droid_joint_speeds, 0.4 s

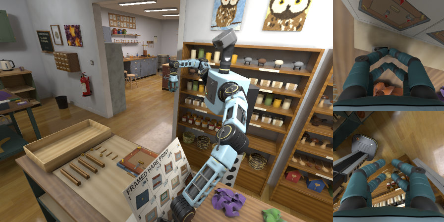R joints 47 105 -38 131 -76 90 -81, 323 -371 374, 0 0 -100, 38 -92 0, 12, tips 18 -14 131, 19 14 131, -19 14 131, -19 -14 131. L joints 56 66 -106 46 -63 47 -138, 370 611 34, 0 0 -100, -32 -95 0, 0, tips 19 8 131, 19 -8 131, -19 -6 130, -19 6 130. Torso joints 885. Base. Camera 466 950 787, -7 -90 -42, -100 6 4

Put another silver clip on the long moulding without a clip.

[0.00, 0.00, 0.00, 0.00, 0.00, 0.00, 0.00, 0.90, 0.000, 0.000, 0.000, 0.000, 0.000, 0.000, 0.000, 0.000, 0.000, 0.000, 0.000, 0.000, 0.59, 0.52, -0.02, 0.95, -0.70, 0.34, 1.26, 1.00, 0.000, 0.000, 0.000, 0.000, 0.000, 0.000, 0.000, 0.000, 0.000, 0.000, 0.000, 0.000, 0.000, 0.000, 0.000, 0.000]
